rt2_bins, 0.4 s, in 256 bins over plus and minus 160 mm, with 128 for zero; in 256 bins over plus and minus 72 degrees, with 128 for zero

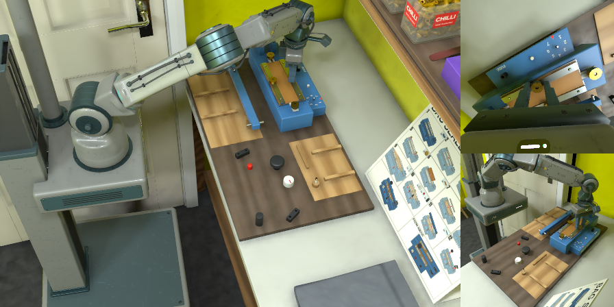R 643 176 107, -1 0 -100, -30 -95 0, 28. Camera 217 -1179 1383, 11 64 -76, 98 -17 0

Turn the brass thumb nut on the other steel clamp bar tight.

0 128 128 128 128 128 129 190
